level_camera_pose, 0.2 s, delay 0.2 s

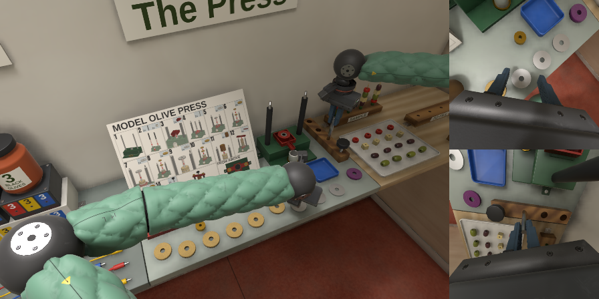R 349 606 767, -1 100 0, -69 0 73, 11. L 190 674 499, 26 86 43, 86 0 -52, 58. Base. Camera 725, -4 69 73, 100 6 0
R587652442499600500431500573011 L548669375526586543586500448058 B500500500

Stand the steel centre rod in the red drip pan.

R583634440500600500431500573000 L547676374526586543586500448058
